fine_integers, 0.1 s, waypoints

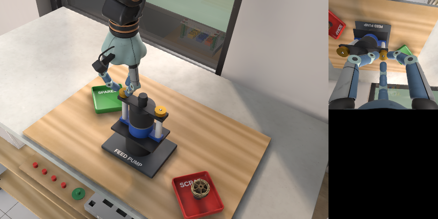R 452 -118 214, 1 0 -100, 53 85 1, 22, tips 0 -19 147, 16 9 146, -16 9 146. Camera -19 -392 689, 67 24 -71, 41 -91 9
45201,-11832,21392,8625,30145,62,2151,0,-1911,14654,1627,894,14604,-1611,929,14616

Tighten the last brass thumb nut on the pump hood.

45274,-11896,21356,937,31287,-77,2162,0,-1835,14663,1655,914,14618,-1642,946,14630
